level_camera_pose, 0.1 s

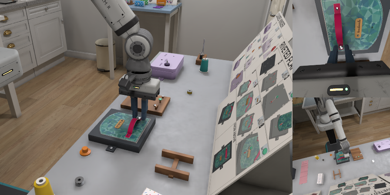R -13 432 656, 1 100 1, -94 0 33, 18. Camera 472, 1 49 87, 100 -2 0
R497608414501600501406500533018

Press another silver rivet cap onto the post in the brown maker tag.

R497607414501600501405500532018
